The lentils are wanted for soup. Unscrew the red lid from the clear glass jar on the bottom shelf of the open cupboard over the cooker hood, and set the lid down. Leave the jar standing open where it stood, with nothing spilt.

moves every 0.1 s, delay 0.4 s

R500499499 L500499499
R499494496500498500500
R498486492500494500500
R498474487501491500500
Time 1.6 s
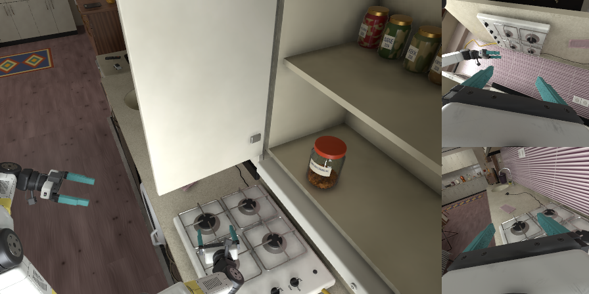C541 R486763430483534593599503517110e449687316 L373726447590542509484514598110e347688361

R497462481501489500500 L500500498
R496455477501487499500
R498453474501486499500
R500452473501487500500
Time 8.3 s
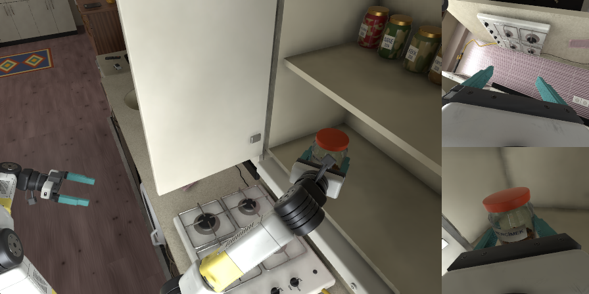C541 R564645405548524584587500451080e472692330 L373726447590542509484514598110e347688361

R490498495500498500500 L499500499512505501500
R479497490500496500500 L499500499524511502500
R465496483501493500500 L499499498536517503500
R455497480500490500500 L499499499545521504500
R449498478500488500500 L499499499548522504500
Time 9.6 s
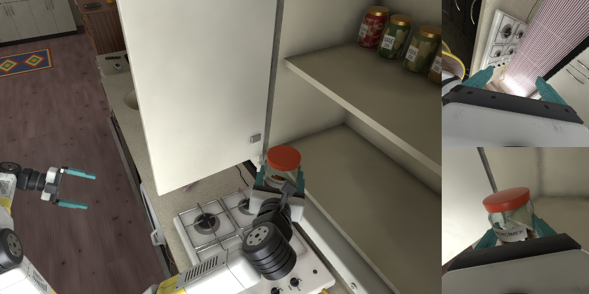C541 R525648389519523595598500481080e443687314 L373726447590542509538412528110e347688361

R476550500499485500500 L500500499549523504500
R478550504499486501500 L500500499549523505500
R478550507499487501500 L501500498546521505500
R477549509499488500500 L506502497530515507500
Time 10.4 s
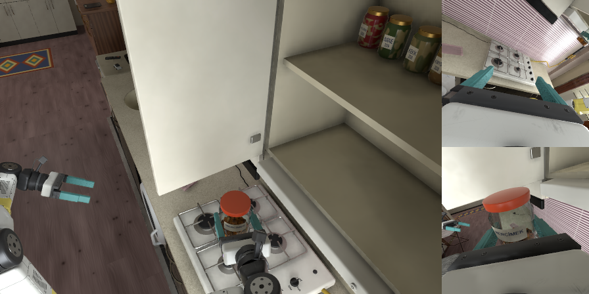C541 R499683387477523595597500523080e431689304 L373726447590542509521474406110e347688361

R475542521500492500500 L544513489506505517500
R475541522499493500500 L545510489505505517500
R474540524499493500500 L545506489505506517500
R474538526500494500500 L545503489504507517500
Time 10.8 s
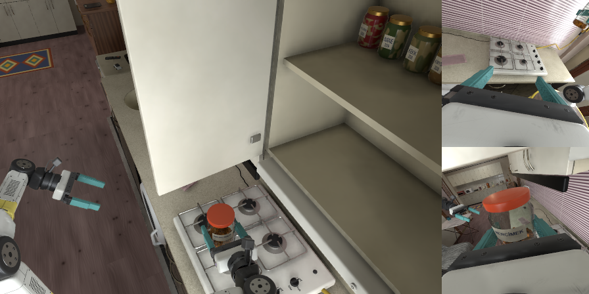C541 R487706395461523589592500540080e432689304 L387732444580559507514493401110e348687352

R474537527500495500500 L546501489504507517500
R475537528499495499500 L545497489503507517500
R475536529500495499500 L544493488503507517500
R474536529500495500500 L543490488503508516500
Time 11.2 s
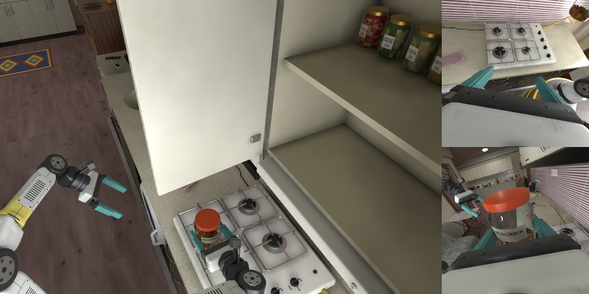C541 R476725406452523584587500550080e436688305 L407736440563577506506503400110e349687350

R474535529500495500500 L542487488502508516500
R475534529500496500500 L542485489501508516500
R477532527500496500500 L542486489501508516500
R482525520500497500500 L540493489500509516500
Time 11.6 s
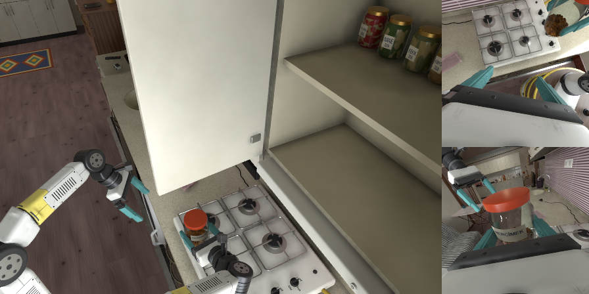C541 R466739417446523581583500555080e442687310 L424735437544590504495507400110e353687357

R487516513500498500500 L537501489500509516500
R493507506 L528506491500507513500
L518507493499505510500
L507504496499503505500
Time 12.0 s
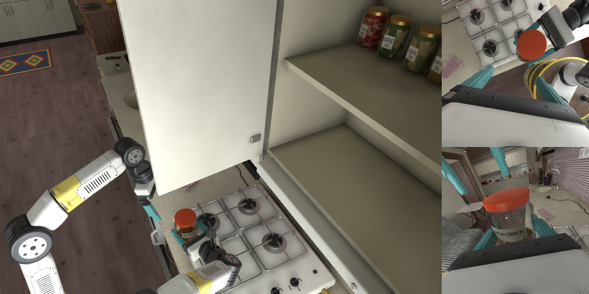C541 R454756431440523576579500562080e455687323 L445728432518598502479506402110e371690379

hold
R499498500
L498499499500500500500
hold
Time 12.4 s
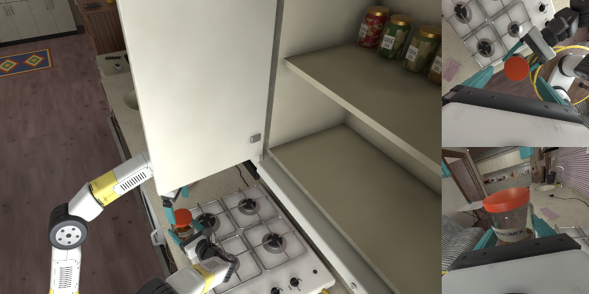C541 R452760433439523576578500563080e456687325 L457731429500600500470500405110e386695388

R499499499
hold
hold
L498499499
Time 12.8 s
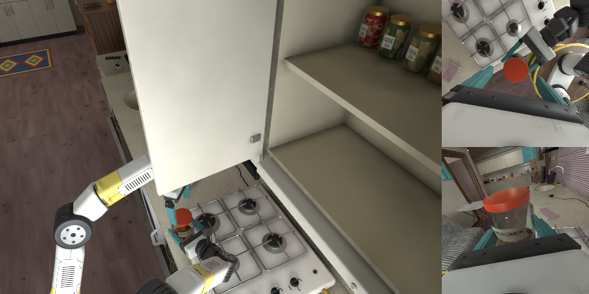C541 R452759434439523576578500563080e456687325 L457731429500600500469500405110e386695388

R498498499 L497499499
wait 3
L499505498
L499512498
L499519498
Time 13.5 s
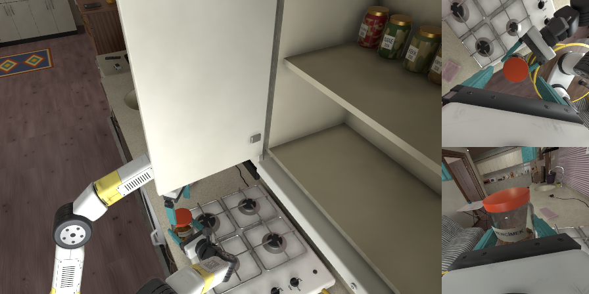C541 R452759434439523576578500563080e456687325 L456731429500600500469500405110e385695387

L498522499
L498518499
L499512499
L499507499
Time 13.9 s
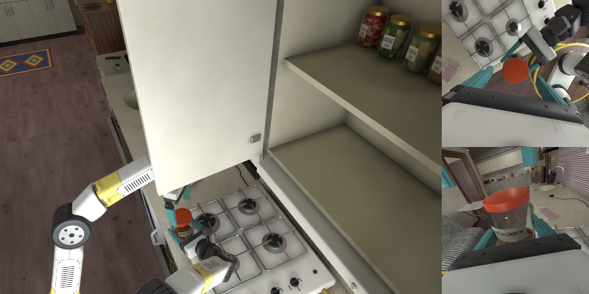C541 R452759434439523576578500563080e456687325 L456734428500600500469500405110e384694387

hold
hold
L499499499500500500460
L499499499500500500460
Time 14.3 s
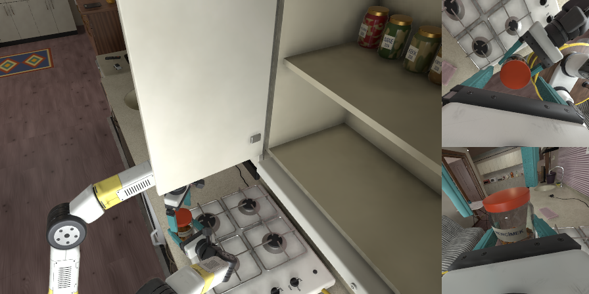C541 R452759434439523576578500563080e456687325 L456742428500600500469500405110e382694386

L499499499500500500460
hold
L498499499500500500460
L498500499500500500490
L498500499500500500490
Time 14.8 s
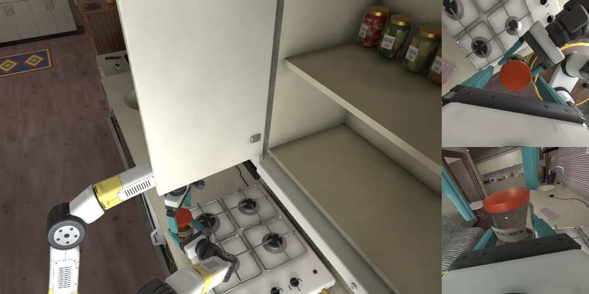C541 R452759434439523576578500563080e456687325 L456742428500600500469500405091e382694386

L499499499500500500490
hold
hold
hold
hold
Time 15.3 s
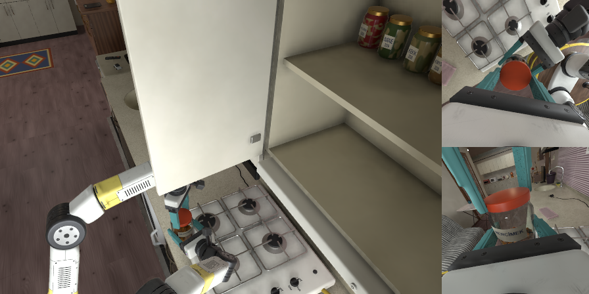C541 R452759434439523576578500563080e456687325 L456742428500600500469500405074e382694386

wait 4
L499499499500490500500
L499499499500479500500
L499499499500465500500
L498499499501454500500
L498499499501450500500
R499499499 L499499499500449500500
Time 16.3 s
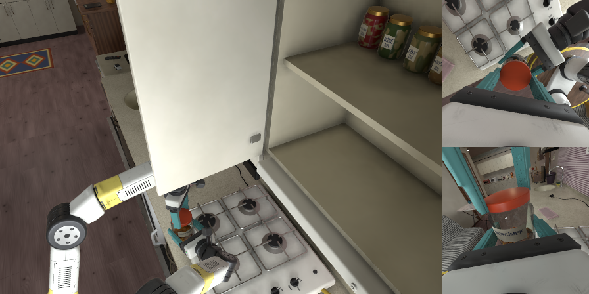C541 R452759434439523576578500563080e456687325 L456742428500600500484499401074e382694386

L499499499500448500500
L499499499500448500500
L498499499500448500500
L498499499500448500500
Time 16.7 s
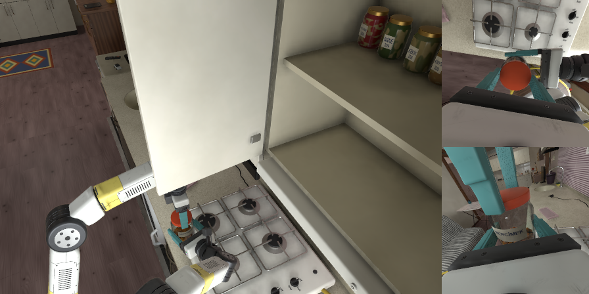C541 R452759434439523576578500563080e456687325 L456742428500600500554500416074e383693383

L498499499500448500500
L499499499500448500500
L499499499500448500500
L499499499500448500500
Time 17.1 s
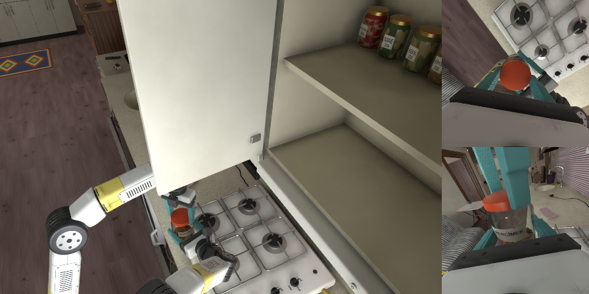C541 R452759434439524576578500563080e456687325 L456742428500600500595500469074e384693382

L498498499500449500500
L498497499500451500500
L499496499500462500500
L499495499500476500500
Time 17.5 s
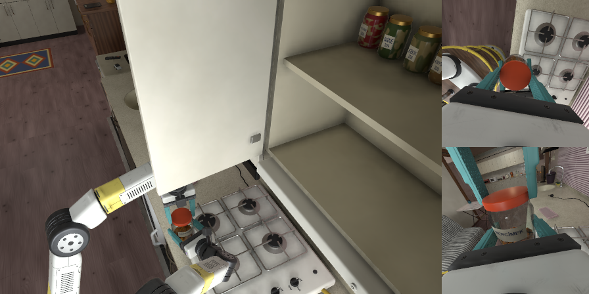C541 R452759434439524576578500563080e456687325 L456742428500600500589500546074e385692380

L498496499500488500500
hold
hold
L499499499
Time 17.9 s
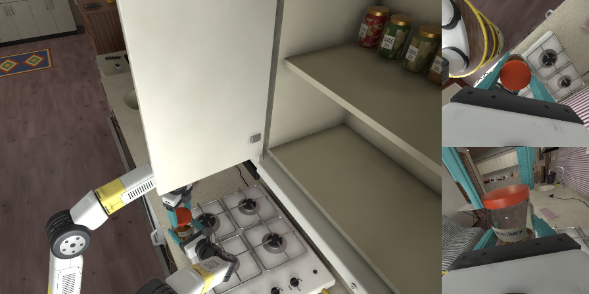C541 R452759434439523576578500563080e456687325 L456740428500600500542500591074e387692378

L499498499
L497491501
L494484506500501500500
L485486519500503500500
R500498499 L476493532500506500500
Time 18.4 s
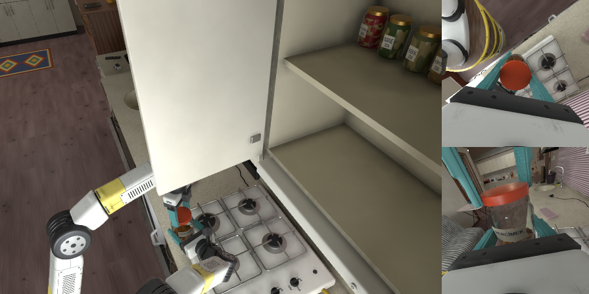C541 R452759434439523576578500563080e456687325 L456739428500600500539500592074e387692378

R503493494 L470499540500507500500
R509486488500502500500 L470504542501508500500
R517476480500503500500 L472511542501508500500
R522469474500503500500 L475518541500508500500
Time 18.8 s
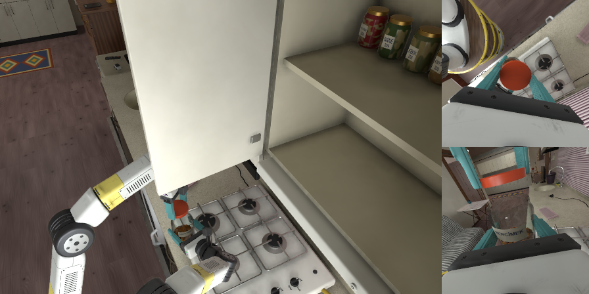C541 R452759434439523576578500563080e456687325 L450734436500600500543500590074e387693381

R526465471500504500500 L480526540500509500500
R527463470500505500500 L484531537501509500500
R527463470500504500500 L489537533501508500500
R527463470500504500500 L492541530501508500500
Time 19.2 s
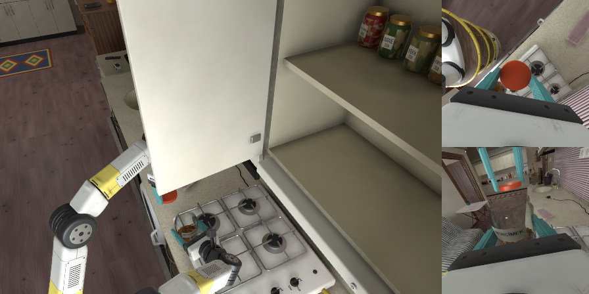C541 R459750426442523578580500560080e450687317 L439739455500600499554501584074e386696390

R528462470500505500500e485501493 L494544529501508500500
R527461470500505500500 L495543528500507500500
R526459472501505500500 L495543527500507499500
R526458474501506500500 L495544527501508499500
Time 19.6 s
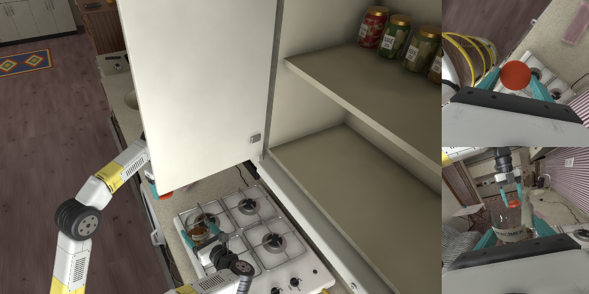C541 R472734413448524582584500554080e441687308 L434755471500600500564501577074e386700398

R525457475500507500500 L495543527501508500500
R524456476500507500500 L496543527501508500500
R522454479501507500500 L495544528501507500500e502524527
R521452481501509500500 L495544527500507500500
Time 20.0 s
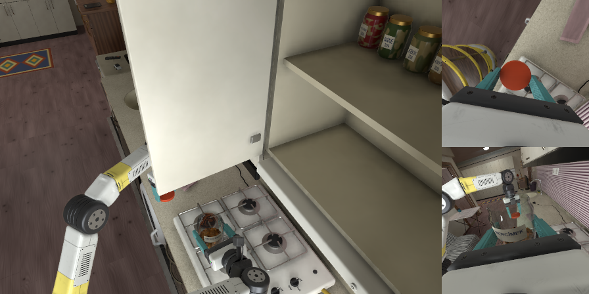C541 R482719403454524585588500548080e436688306 L432772481500600499572501570074e387705405

R519450484501510500500 L495543527500508499500
R517448486501510500500 L496543527501508499500
R515448490501511500500 L495544527501507500500
R514447493501512500500 L495545525501507500500
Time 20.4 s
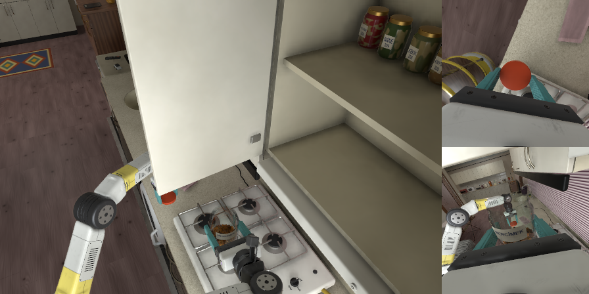C541 R494698392465524591593500536080e434688305 L430794495499600499580501560074e389717418

R512446497501512500500e502498509 L496546521501506500500
R512446500501513500500 L497546516501504500500
R519449504501515500500 L498541509500502500500
R528453507501517500500 L498532503
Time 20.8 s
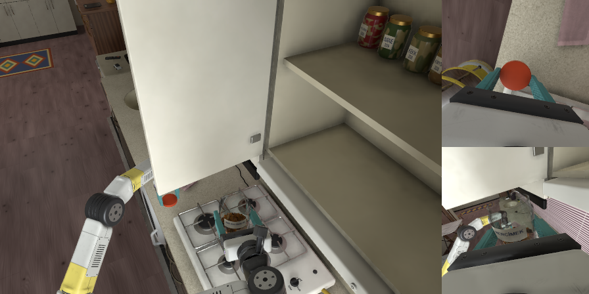C541 R502675388481524595598500520080e434688306 L428814507500600500586500550074e391730429

R539462510501517500500 L499522501
R546471512501517499500 L499513500501500500536
R552481513501516499500 L499506499
R553488513501515500500
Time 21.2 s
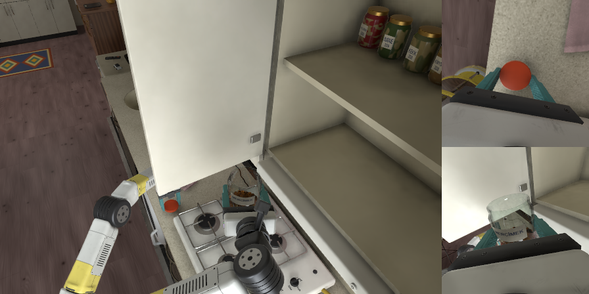C541 R509656390499524597600500501080e436687310 L427831512500600499588501547074e392739434

R554495514501514500500
R554499514501514499500
R554501513501513499500 L499501498500500500500
R551502513501512499500
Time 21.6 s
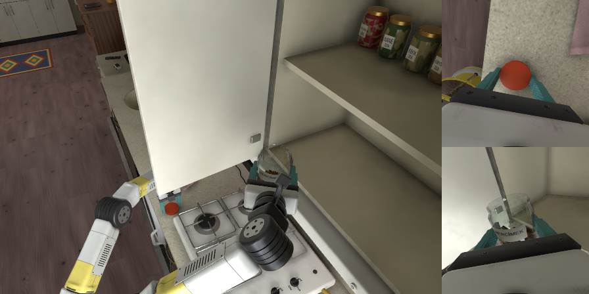C541 R533645396525525594597500474080e452687319 L427835512500600500588500547074e392742435

R540509511500510500500
R526515508500507500500
R511516504 L499500498
R501512501
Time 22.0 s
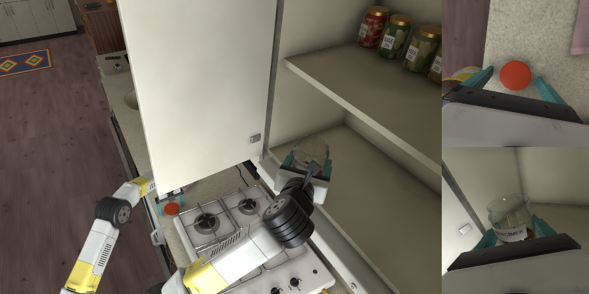C541 R554645402541524588591500458080e462689324 L427836512500600500589500547110e392742435

R497506499
R498502499
hold
hold
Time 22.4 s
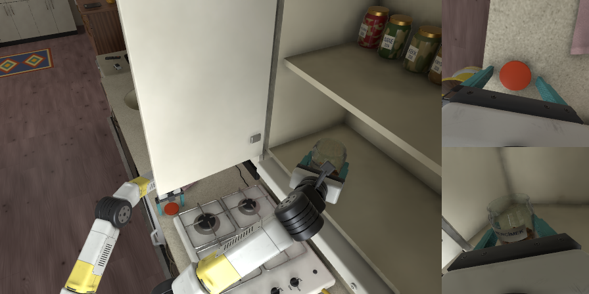C541 R564651406548524585587500451080e466690327 L427836512500600500588500547110e392741435

hold
R498500499500500500530
hold
hold
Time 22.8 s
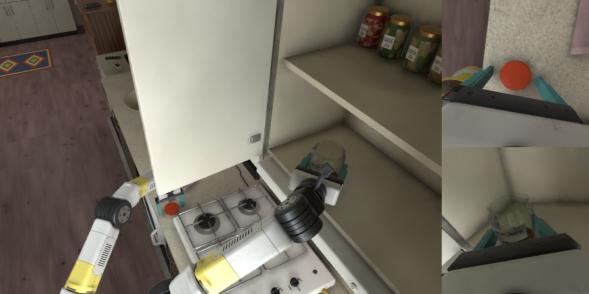C541 R564652406548524585587500451080e465689326 L427836512500600500588500547110e392741435

hold
hold
hold
R497499495 L499495499
R493498489 L499487499
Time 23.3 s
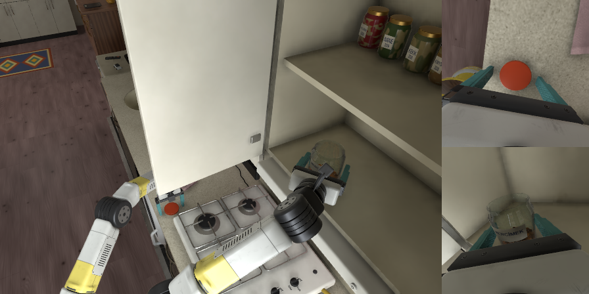C541 R564652406548524584587500451103e465689326 L427836512500600500588500547110e392741435

R487496480 L499473500503500499500
R482495471 L499461501506500497500
R478493463 L500453502510500496500
R476493460 L501453502513500495500
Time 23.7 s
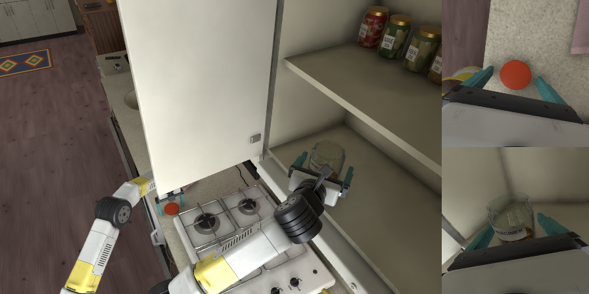C541 R563652404548524585587500451110e463689325 L427833512500600500588500547110e392741435

R476494460 L501460502513500495500
R477495462 L500471502510500496500
R481495469 L500483501506500497500
R486496478 L499492500
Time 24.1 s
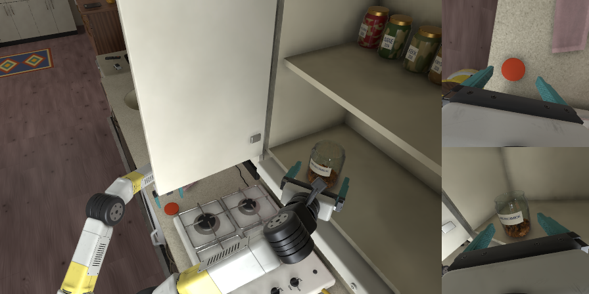C541 R555650390548523585587500451110e453687319 L428815513505599514588489546110e388725426

R492498486 L499498500501500500500
hold
hold
hold
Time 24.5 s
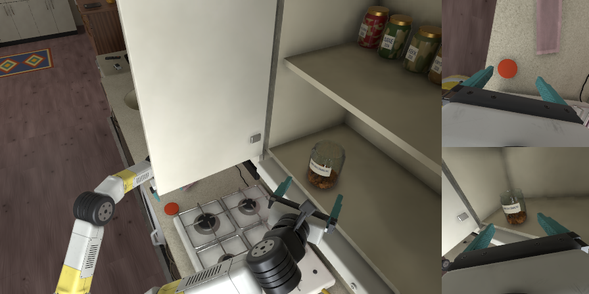C541 R547648376548523585587500451110e446687315 L428807514509597524588480544110e385718421

R498499499
hold
hold
hold
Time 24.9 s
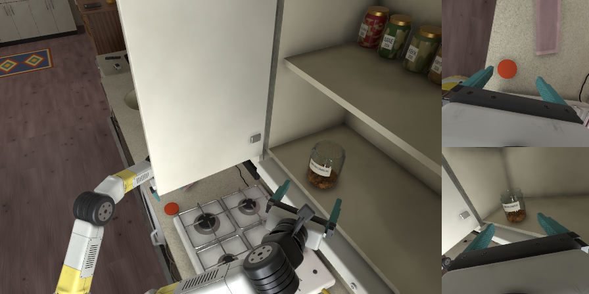C541 R547648375548524584587500451110e445687315 L428807514509597524588481544110e385718420

hold
hold
hold
hold
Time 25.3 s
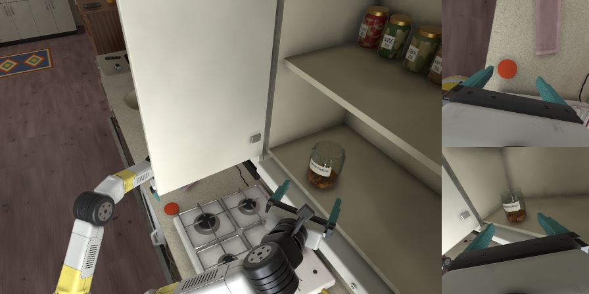C541 R547648375548524584587500451110e445687315 L428807514509597524588481544110e385718420

hold
hold
hold
hold
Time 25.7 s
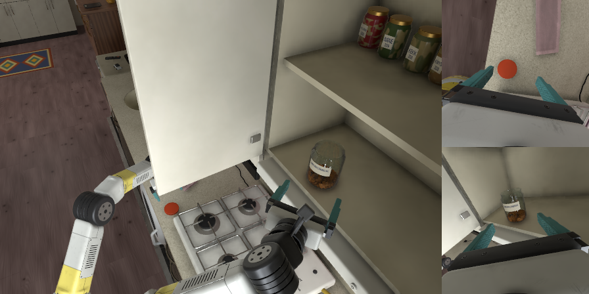C541 R547648375548524584587500451110e445687315 L428807514509597524588481544110e385718420

done
